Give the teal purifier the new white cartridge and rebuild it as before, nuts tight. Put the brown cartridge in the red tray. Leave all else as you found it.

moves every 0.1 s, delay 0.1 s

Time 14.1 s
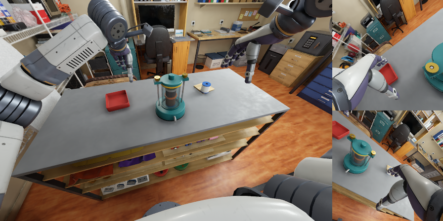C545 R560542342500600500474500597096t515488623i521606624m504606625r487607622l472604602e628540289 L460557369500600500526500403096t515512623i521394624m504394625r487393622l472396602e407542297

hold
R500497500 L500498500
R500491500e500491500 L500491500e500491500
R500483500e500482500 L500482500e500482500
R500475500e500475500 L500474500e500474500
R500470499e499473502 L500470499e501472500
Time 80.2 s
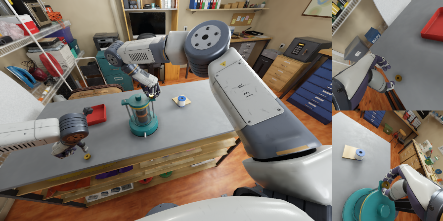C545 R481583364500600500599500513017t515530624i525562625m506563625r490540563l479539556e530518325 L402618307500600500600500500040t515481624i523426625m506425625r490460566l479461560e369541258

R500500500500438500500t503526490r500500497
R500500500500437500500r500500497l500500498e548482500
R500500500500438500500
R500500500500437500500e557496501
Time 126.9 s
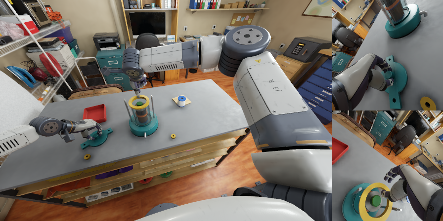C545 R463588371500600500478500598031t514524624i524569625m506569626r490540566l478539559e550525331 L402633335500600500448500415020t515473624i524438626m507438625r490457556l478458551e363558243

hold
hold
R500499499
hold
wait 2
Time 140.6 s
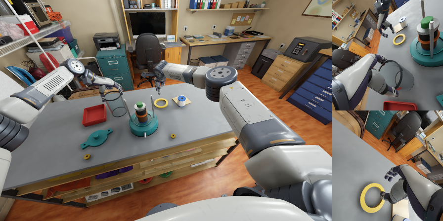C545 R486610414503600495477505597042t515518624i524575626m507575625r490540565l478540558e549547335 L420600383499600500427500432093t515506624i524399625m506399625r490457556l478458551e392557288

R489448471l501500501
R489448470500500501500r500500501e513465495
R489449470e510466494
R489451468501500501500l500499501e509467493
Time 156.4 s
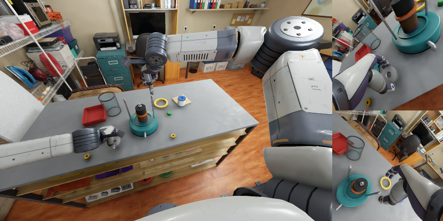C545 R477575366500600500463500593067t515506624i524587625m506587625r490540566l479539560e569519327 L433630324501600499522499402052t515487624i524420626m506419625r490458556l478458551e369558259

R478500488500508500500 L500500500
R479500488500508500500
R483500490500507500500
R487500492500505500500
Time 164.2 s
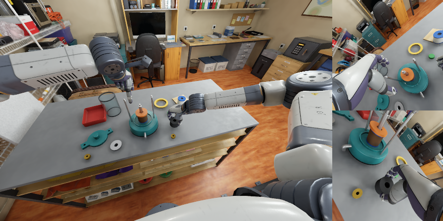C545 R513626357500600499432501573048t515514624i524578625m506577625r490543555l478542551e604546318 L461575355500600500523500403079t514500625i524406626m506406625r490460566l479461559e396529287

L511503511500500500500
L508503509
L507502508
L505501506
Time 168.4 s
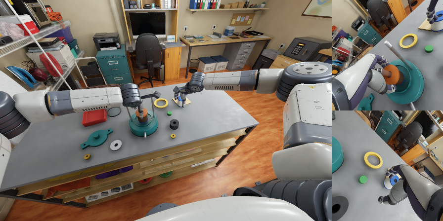C545 R524615393500600499464500593069t515505625i524589625m506588626r490541565l479539560e597542323 L465609359500600500522500402060t515491624i524416625m506416625r490460561l479460555e400545293

R513494541500513499500 L500467500r500500497l500500498
R510495529501509500500 L500459500
R505497515501505500500 L500456500
L500456499r500499498l500499498e501477496
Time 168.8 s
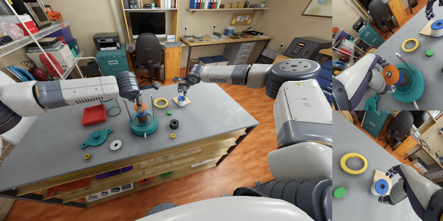C545 R528613405500600499477500597069t515505625i524589625m506588626r490540566l479539560e592542326 L465595360500600500522500402060t515491624i524416625m506416625r491460558l479460553e399538292

R500500501 L499456499e499476494
L496457496e498477493
L487462486r499499499l500499499e486482485
L476468474e475484476
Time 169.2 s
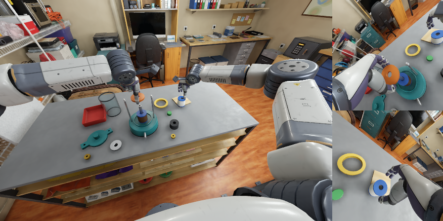C545 R528613406500600500477500597069t515505625i524589625m506588626r490540566l479539560e591542326 L463579358500600500522500402060t515491624i524416625m506416625r490459557l478459551e398530288

L466478464
L461489459t502478497r500498500l500499500
L464511460
L469530466
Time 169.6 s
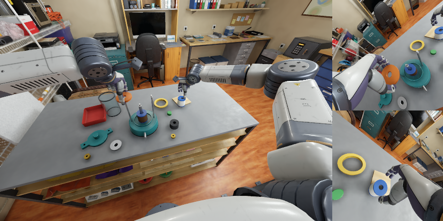C545 R528613406500600500477500597069t515505625i524589625m506588626r490540566l479539560e591542326 L450574343500600501522501402060t515491624i524416625m506416625r490457556l478458551e384529276

L476547474e474523477
L481554480e481525483
L484557482e485526486
L485557482
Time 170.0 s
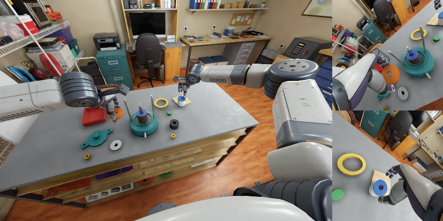C545 R528613406500600500477500597069t515505625i524589625m506588626r490540566l479539560e591542326 L442593334500600500522500402060t516491624i524416625m506416625r490457556l478458551e375538268

L484557482
L484557483
L484556483500499500500e489528485
L485552484e491524485
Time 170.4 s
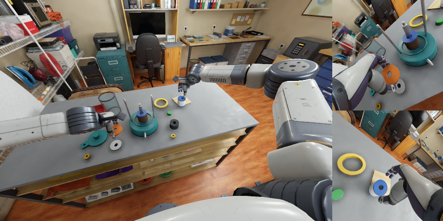C545 R528613406500600500477500597069t515505625i524589625m506588626r490540566l479539560e591542326 L436615328500600500522500402060t516491624i524416625m506416625r490457556l478458551e370550262

L488542487e494520488
L491532490e496516491
L496516495
L498508498
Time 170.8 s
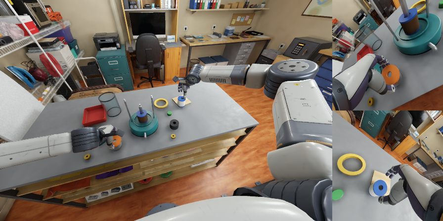C545 R528613406500600500477500597069t515505625i524589625m506588626r490540566l479539560e591542326 L432628324500600500522500403060t516491624i524416625m506416625r490457556l478458551e368556259

L500500500
hold
hold
L500507500
L499515500500500499500
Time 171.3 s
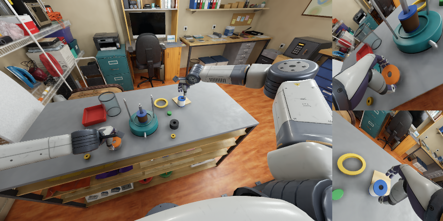C545 R528613406500600500477500597069t515505625i524589625m506588626r490540566l479539560e591542326 L432629324500600500522500403060t516491624i524416625m506416625r490457556l478458551e368557259

L499518499t500478498r500500499
L499513500
L500507500
L501503500
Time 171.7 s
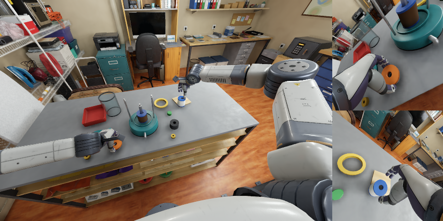C545 R528613406500600500477500597069t515505625i524589625m506588626r490540566l479539560e591542326 L432634323501600500522500403060t515491624i524416625m506416625r490457556l478458551e369560258

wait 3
Lt500489499i500506500m500506499
Lt500499500i500500501m500501500
Lt500502500i500498500m500498500
L500498500t500504500i500496500m500496500
L500491500t500507500i500492499m500492500r500501502l500501501
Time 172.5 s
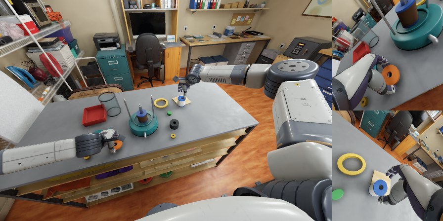C545 R528613406500600500477500597069t515505625i524589625m506588626r490540566l479539560e591542326 L432634323500600500522500403065t515494624i524414626m506414625r490457556l478458551e369560259

L500481500i500494500r500503503l501502505
L500472501t500503500m500496500r500502506l500502504e499483499
L501465502r500501504l501502506
L503457504i500501500r500500503
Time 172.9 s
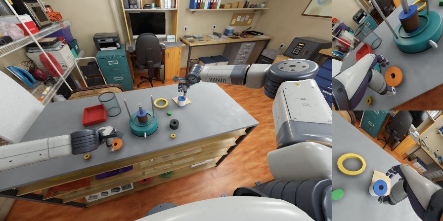C545 R528613406500600500477500597069t515505625i524589625m506588626r490540566l479539560e591542326 L432625324500600500523500403076t515499624i524407626m506408625r490460561l478460555e368555258

L506450506r500500502l501501504
L508444508r500500502e502471504
L509441510r500500502e507468508
L509441510r500500502e507469507
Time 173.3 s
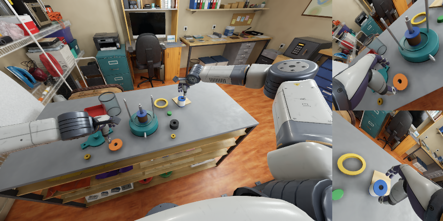C545 R528613406500600500477500597069t515505625i524589625m506588626r490540566l479539560e591542326 L435605326501600500522500403076t514499624i524408626m506408625r490460563l479461559e369545259

L510441511r500500502e508470507
L512442513r500500502
L515445517
L523452525
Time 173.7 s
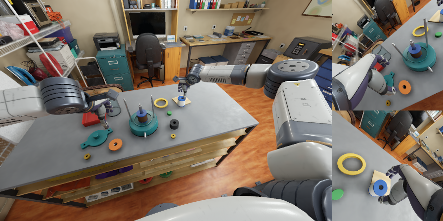C545 R528613406500600500477500597069t515505625i524589625m506588626r490540566l479539560e591542326 L439582331501600500522500403076t514499624i524408626m506408625r490460566l479461559e373533263

L530463532
L537478540e536483540
L539492543e539490541
L540503543e541496540
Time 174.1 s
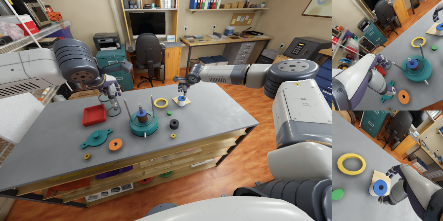C545 R528613406500600500477500597069t515505625i524589625m506588626r490540566l479539560e591542326 L452572345500600500522499403076t515499624i524408626m506408625r490460566l479461559e386527277

L537509540e539502536
L531510534e533503528
L522508525
L511504513
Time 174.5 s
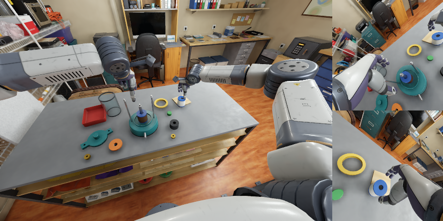C545 R528613406500600500477500597069t515505625i524589625m506588626r490540566l479539560e591542326 L464575358500600499522499403076t515499624i524408626m506408625r490460566l479461559e399528288

L504501505
hold
hold
hold
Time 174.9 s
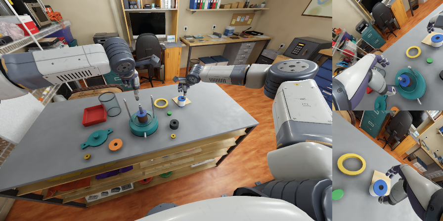C545 R528613406500600500477500597069t515505625i524589625m506588626r490540566l479539560e591542326 L465576360500600500522500403076t515499624i524408626m506408625r490460566l479461559e400528290

hold
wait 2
R500510499 L500509500t501497500i500501500m500501500
R500520499500501500500 L500519500500501500500t501490501i499504501m500505500r500500499l500500499
R500527499 L500530500t500496500i500501500m500502500r499500500l500499500
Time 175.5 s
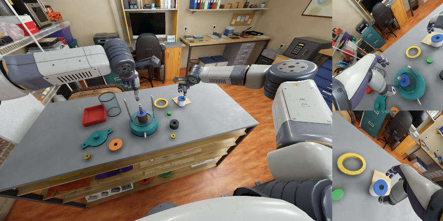C545 R528617405500600500478500597069t515505625i524589625m506588626r490540566l479539560e591543326 L466579360501600500522500402071t515496624i524410626m506409625r490460566l479461559e400530290

R500524501 L499535501t500489500i499506500m500506500r500500498l500499499
R500515500 L500538500500500501500t500499500i500499500m500502500r500500501l500500501
R500506500 L500537500t500503500i500500499m500501500e501515504
L500537499m500498500e500515503
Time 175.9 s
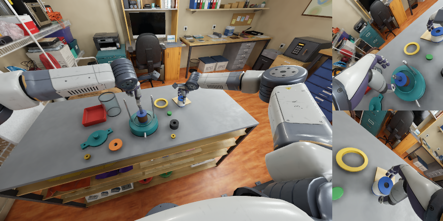C545 R528623405500600500478500598069t515505625i524589625m506588626r490540566l479539560e590546327 L465592360500600500522500402063t515490625i523411626m506413625r490460566l478461560e400536291

L500537499e500517503
L500538500e501519504
L500536500
L500531500
